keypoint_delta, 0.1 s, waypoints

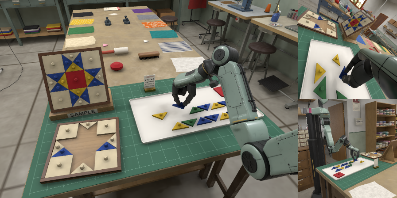R 144 509 613, 0 100 0, -91 0 40, 1, tips 19 41 148, 22 69 150, 8 52 82, -14 49 72. Base. Camera 583, 0 63 78, 100 0 0

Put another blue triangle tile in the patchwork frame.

R373487452495500501504500498t501505498i501496499m500501499r500500499 B500500500
